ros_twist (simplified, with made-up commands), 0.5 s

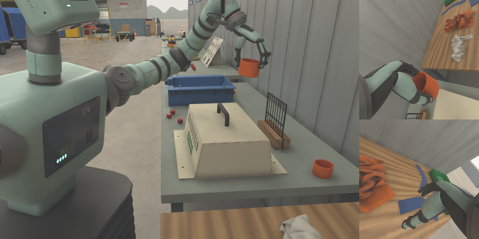R 697 -503 260, 0 0 -100, 90 -43 0, 75, tips 13 -5 104, 18 83 106, 3 83 105. L 477 351 377, 2 0 -100, -96 27 -2, 54, tips 13 -7 105, 18 -73 105, 3 -74 105. Base. Camera 511 -433 507, -28 88 -37, 95 30 -2

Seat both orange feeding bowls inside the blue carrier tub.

right_twist: {linear: {x: 0.000, y: 0.000, z: 0.000}, angular: {x: 0.00, y: 0.00, z: 0.00}}
right_gripper: {position: 0.075}
right_thumb: {thumb_x: 0.000, thumb_y: 0.000, thumb_z: 0.000}
right_index: {index_x: 0.000, index_y: 0.000, index_z: 0.000}
right_middle: {middle_x: 0.000, middle_y: 0.000, middle_z: 0.000}
left_twist: {linear: {x: -0.009, y: -0.006, z: 0.008}, angular: {x: 0.01, y: 0.00, z: -0.05}}
left_gripper: {position: 0.039}
left_thumb: {thumb_x: 0.000, thumb_y: 0.000, thumb_z: 0.000}
left_index: {index_x: 0.000, index_y: 0.000, index_z: 0.000}
left_middle: {middle_x: 0.000, middle_y: 0.000, middle_z: 0.000}
cmd_vel: {linear: {x: 0.000, y: 0.000}, angular: {z: 0.000}}
